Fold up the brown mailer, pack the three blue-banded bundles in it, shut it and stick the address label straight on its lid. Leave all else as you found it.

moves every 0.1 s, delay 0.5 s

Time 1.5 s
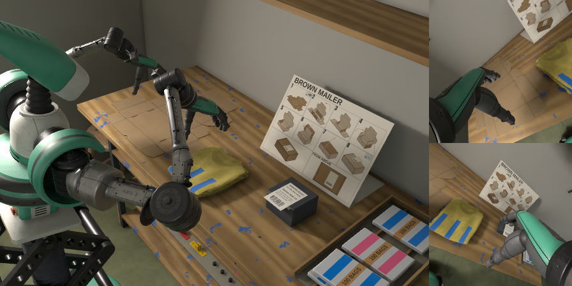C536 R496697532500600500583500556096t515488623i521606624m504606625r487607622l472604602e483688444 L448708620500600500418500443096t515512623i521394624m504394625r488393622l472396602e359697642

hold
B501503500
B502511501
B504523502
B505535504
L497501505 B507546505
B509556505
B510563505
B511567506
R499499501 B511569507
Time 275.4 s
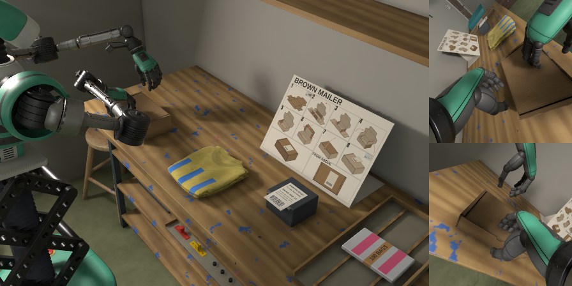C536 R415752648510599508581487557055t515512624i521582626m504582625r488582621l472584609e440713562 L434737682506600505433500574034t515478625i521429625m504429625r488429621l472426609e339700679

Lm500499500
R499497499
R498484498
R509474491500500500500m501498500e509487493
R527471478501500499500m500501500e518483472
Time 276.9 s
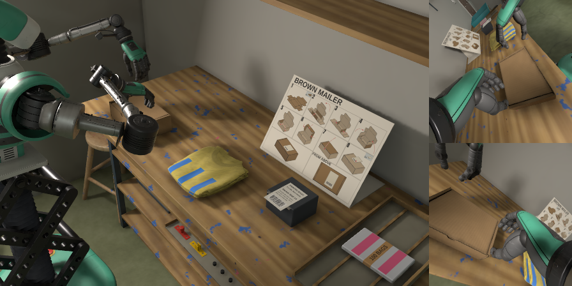C536 R438735629513599511581483557054t515512624i522581625m504581625r488582621l472584609e450702534 L424730684500600500428500570030t515476624i521431625m504431625r488430621l472428609e331698683

R541495465
R521497481
R506499495 L500500500
hold
hold
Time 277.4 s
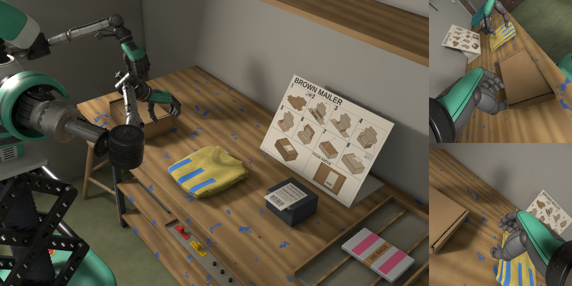C536 R463731607512599510581485557054t515512624i522581625m504581625r488582621l472584609e445690503 L424730684500600500428500570030t515476624i521431625m504431625r488430621l472428609e331698683

Ri499501501
Rt500497501i500504501m500502500r500499500
Rt500490501i501512502m500508501r500485495l501493500
Rt500482500i502517500m501517501r501464477l504472494
Rt500480498i502516499m502521500r502462458l507457474
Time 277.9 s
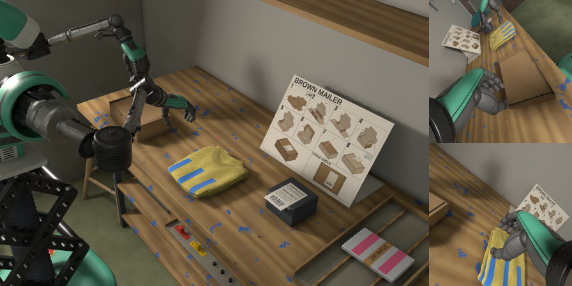C536 R474730598511599509581486557054t515512624i522581625m504581625r488582621l472584609e440685495 L424730684500600500428500570030t515476624i521431625m504431625r488430621l472428609e331698683

Ri502512498m502516499r504476456l505466457
Rl503484461
Ri500503499l500498477
Rt500499500
Rm500501500r500501496l501501496
hold
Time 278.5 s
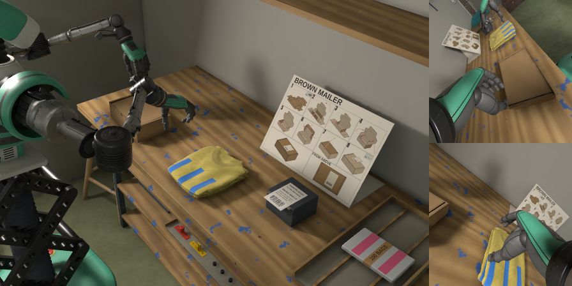C536 R473730598511599509581486557088t515495625i523599626m505598627r489547598l475554601e440686495 L424730684500600500428500570030t515476624i521431625m504431625r488430621l472428609e331698683

B500499499
B499493492
B497481478
R501500498 B494468463
B492459453
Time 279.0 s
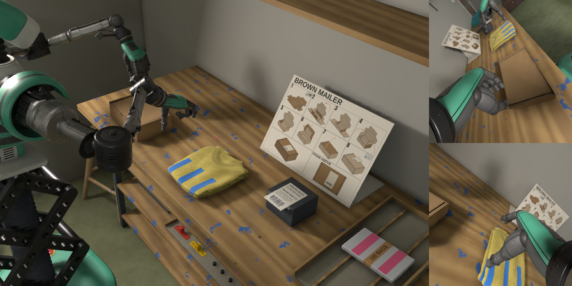C536 R473730598511599509581486557096t515488623i524606624m506606626r490539569l478538560e440686495 L424730684500600500428500570030t515476624i521431625m504431625r488430621l472428609e331698683

B492455450
B493458452
B494467462
B496481476
hold
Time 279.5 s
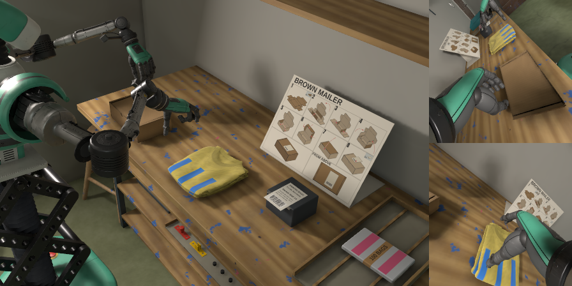C536 R478730587512599508584486552096t515488623i524606624m506606626r490540567l479539559e440686484 L432730675500600499432501573030t515476624i521431625m504431625r488430621l472428609e340698677

hold
hold
hold
hold
hold
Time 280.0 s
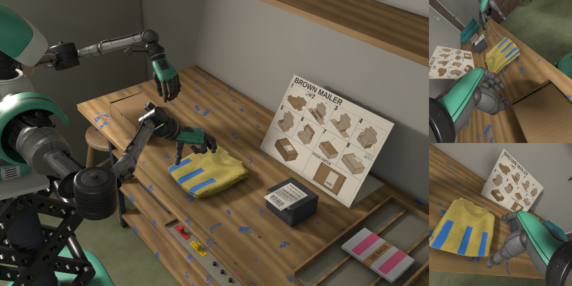C536 R489730548513599507591486540096t515488623i524606624m506606626r490540567l479539559e436686454 L457730641499600501444499583030t515476624i521431625m504431625r488430621l472428609e366698659

hold
hold
hold
hold
R524499488500496499500t500502501i500498501m500498500 L487499515500498500500
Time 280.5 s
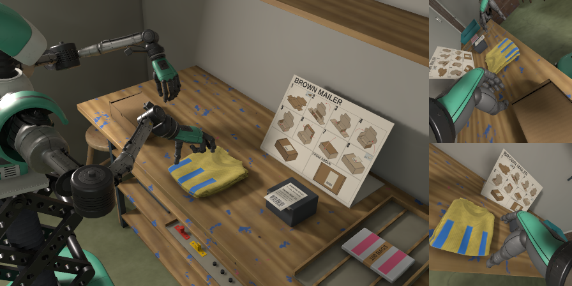C536 R489730549513599507591486539096t515488623i524606624m506606626r490540567l479539559e436686454 L457730643500600500444500583030t515476624i521431625m504431625r488430621l472428609e366698659

R549499476501493498500t500507501i500492501m500492500 L474499530500495500500
R564498468501491497500t500512501i500489501m500488500 L466500541500494500500
R563498468501491497500t500513501i500488500m500489500 L466501541500494500500
R564498468501491497500i500489500m500489500 L466500541500494500500
R564499468502492497500i500488500m500488500 L466500540500494500500e466497513
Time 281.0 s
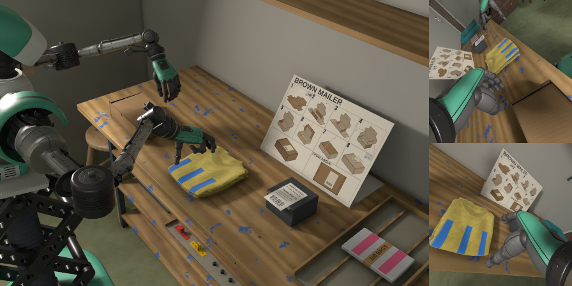C536 R489730549513599507591486539096t515488623i524606624m506606626r490540567l479539559e436686454 L457730643500600500444500583030t515476624i521431625m504431625r488430621l472428609e366698659

R558501468504492494500t500503498i500488500m500488500 L466500539500494501500e467495511
R550504468506494491500t500508499i500488500m500488500 L467500539500494501500e470495508
R534508471509496486500t500510500i500488500m500488500 L470499535500495500500e475496506
R519511476512498483500t500511500i500488500m500487500 L474499530500496500500
R509512479513500483500t500511500i500490500m500488500 L478500525500496500500
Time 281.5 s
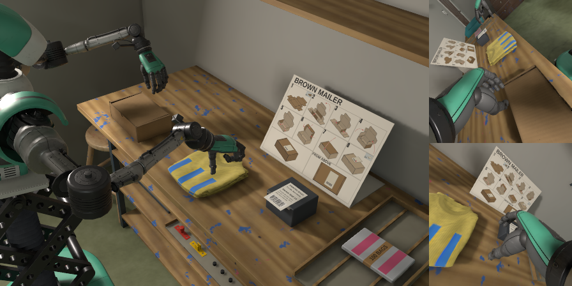C536 R516729535515598510584482552073t515503626i523591625m506592626r490540567l479539559e435685453 L442730660500600500436500577030t515476624i521431625m504430625r488430621l472428609e350700667

R506508484510501487500t500510500m500494500 L487499516
R505506488506501491500t500511500i500497500m500496500
R503505492504501494500t500502499i500497499m500497499r500500499
R503505493504501495500t501513497i499492498m500492497r500500497l500500499
R502505494504500495500t500504500i501500500m501500500r500500499l500500501
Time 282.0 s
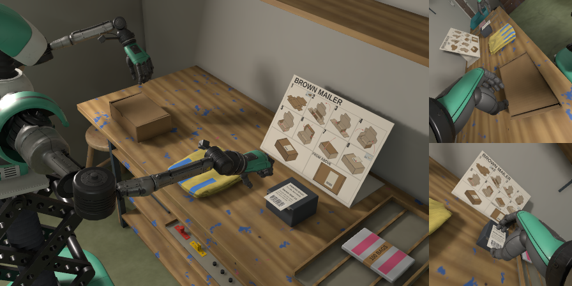C536 R538732522529593523573462557043t515513625i523571626m506572626r490540567l479539559e435687453 L427730678500600500429500571030t515476624i521431625m504430625r488430621l472428609e336698671

R502505497504499495500t500507499i500498500m500498499l500501500
R502505493504500495500t501514496i499495498m500495498r500501498l500501498
R503504490505501495500t500498501i500503501m500503501r500500501l500500501
R503505487504502495500l500499501
R503503490504501495500
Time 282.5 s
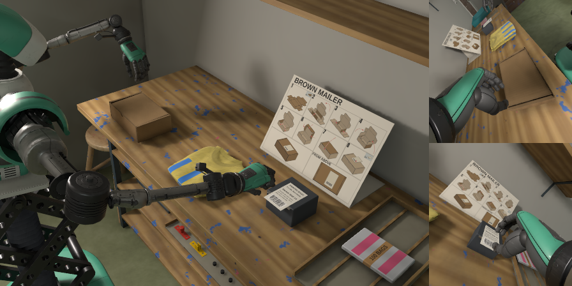C536 R540734517544583533566445550021t515526624i523562625m506562624r490540566l479539559e432687451 L423729682500600500428500569030t515476624i521431625m504430625r488430621l472428609e333697671

hold
hold
hold
hold
R499513501505500492500
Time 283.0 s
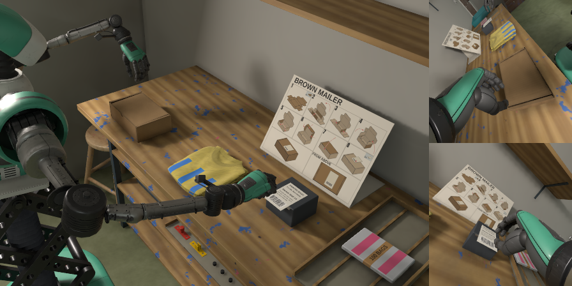C536 R542736514551577539561436546016t515532624i523563625m506563625r490540566l479539559e429698450 L423729682500600500428500569030t515476624i521431625m504430625r488430621l472428609e333697671

R499527501511500485500
R498540499515501481500
R499536501515501481500e482578565
R497527504510501487500e490548551
R497513505
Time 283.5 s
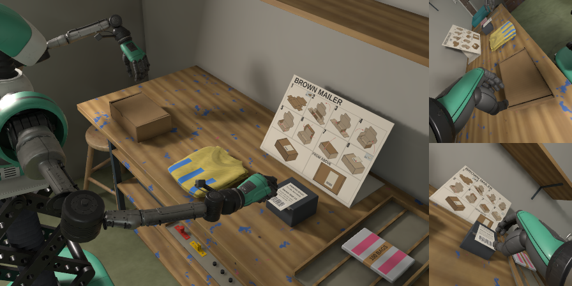C536 R543736513553574541559433545021t515529624i524565626m507565625r490540566l479539560e428701450 L423729682500600500428500569030t515476624i521431625m504430625r488430621l472428609e333697671

R499501501501500498500
R500500499 L499500499
hold
hold
R506500506
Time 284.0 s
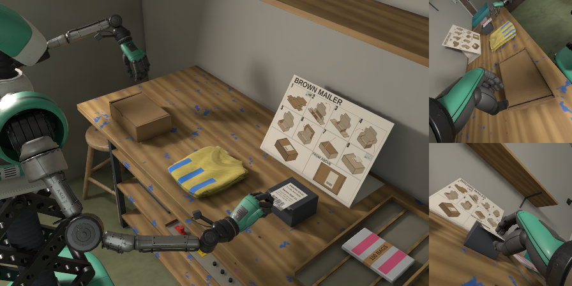C536 R543750514571547553538412528021t515529624i524565626m507565625r490540566l479539560e419736472 L423729682500600500428500569030t515476624i521431625m504430625r488430621l472428609e333697671

R512501511e512501516
R516502514e516502522
R515503512499500501500e515501523
R510501508e509503521
R504499504500500500500e503506521
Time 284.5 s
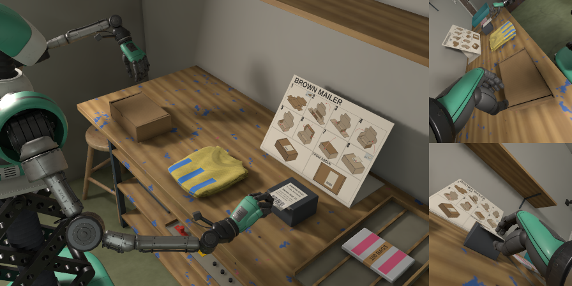C536 R543750514571547553537412528021t515529624i524565626m507565625r490540566l479539560e419737473 L423730682500600500428500569030t515476624i521431625m504430625r488430621l472428609e333697671

Re500509522
Re500508523
Re501506524
Re502505526
Re503503527
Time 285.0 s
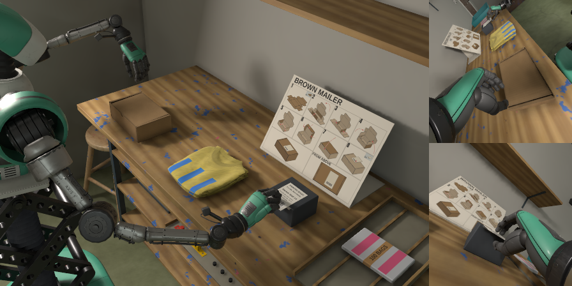C536 R550751519571547553538412529021t515529624i524565626m507565625r490540566l479539560e426737483 L423730682500600500428500569030t515476624i521431625m504430625r488430621l472428609e333697671

R500500501e505501527
Re506498527
R500500501t500505500i500495500m500496500e507497524
Rt500506500i500493500m500495500e504497515
Ri500493500m500494500
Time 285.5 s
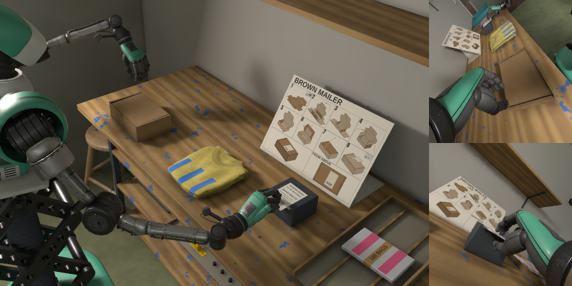C536 R549751519571547553537412528021t515529624i524565626m507565625r490540566l479539560e426741494 L423730682500600500428500569030t515476624i521431625m504430625r488430621l472428609e333697671

Rt500505500i500493500m500494500
Rt500505500i500498499m500494500
Rt500505500m500499499
Rt500505500
Rt500505500
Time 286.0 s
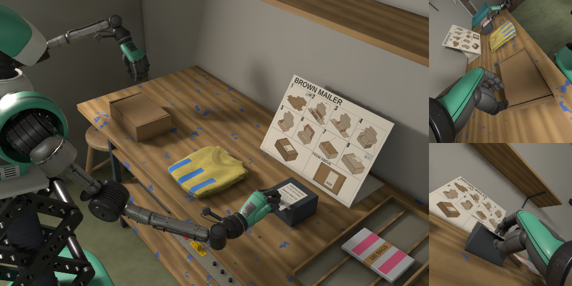C536 R549751519571547553538412528012t515533625i524561626m507561626r490540566l479539560e428740506 L423730682500600500428500569030t515476624i521431625m504430625r488430621l472428609e333697671

Rt500502499i499497499m499495499
Rt500505497i499494498m499493498r500500498l500500498
Rr500500497
Ri499496499l501500497
Rr500500497l501501498
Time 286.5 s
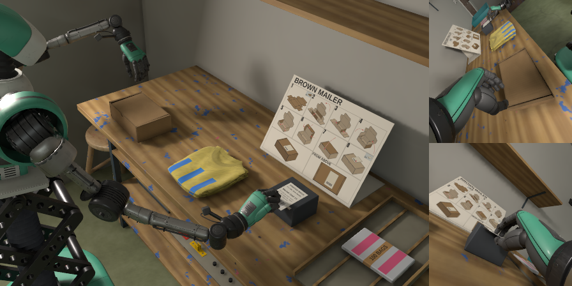C536 R549751519571547553538412528004t515540625i524559626m507560626r490540566l479539560e429740506 L423730682500600500428500569030t515476624i521431625m504430625r488430621l472428609e333697671

Rt501505499i499496499m500494498l501501498
R500501500t501506498i499495498m500493497r500501497l500501498
Rt501507498i499494498m500492497l500500498
Rt501508497r499501498l500500498
Rt501509497i499494498m499491496r499501498l500501498
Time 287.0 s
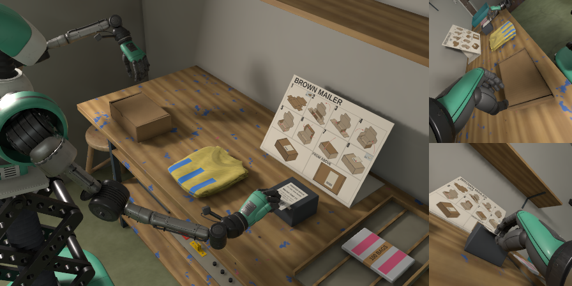C536 R550751519571547553537412528001t515542623i524558625m506558626r491540563l479539557e429740506 L423730682500600500428500569030t515476624i521431625m504430625r488430621l472428609e333697671

R499499500t501510496i499493498r500501498
R499490500r500501498l500501498
R499477501499499501500r500501498
R495461505498500503500
R490451510497500504500r500501498
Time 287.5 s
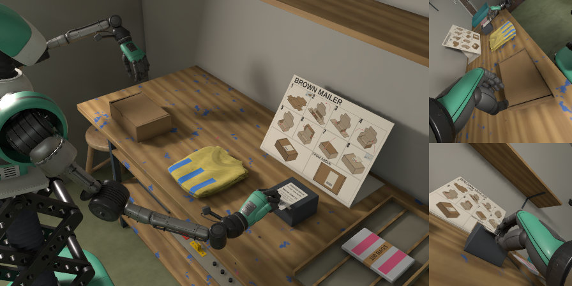C536 R550751519571547553537411528000t516543623i524557625m507558626r490541560l479540554e429740506 L423730682500600500428500569030t515476624i521431625m504430625r488430621l472428609e333697671

R485450518497500505500
R480456524496500506500
R471467536494500508500t501504499i499496499m500497499l500501499e480512493
R462475546493500509500t501506498i499495498m500496498e477512487
R457478551493500510500t501508497e480510489
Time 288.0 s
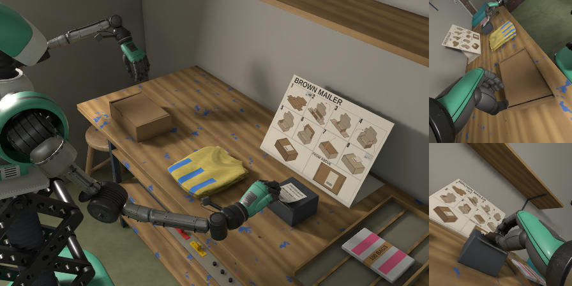C536 R548741520570550552540413530000t515544623i524555625m506555625r490542557l478541552e427741506 L424730682500600500428500569030t515476624i521431625m504430625r488430621l472428609e333697671

R456479551494500509500t502509497i499494498m500495498e486506494
R455484550495500508500e486506497
R453490549497500505500e484506496
R450496547499500503500t501509496i498493497m499494497e481507490
R448500546500500501500e479507490
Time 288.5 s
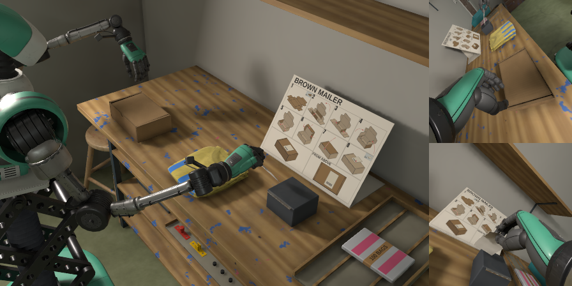C536 R534724537562564546551423538000t515544623i524555625m506555625r490543556l478542551e418746504 L423730682500600500428500569030t515476624i521431625m504430625r488430621l472428609e333698671

R447501545e482505489
R447501546500500500500e484504496
R447501546e489502497
R447501547500501500500e492502503
R448501546e499500504
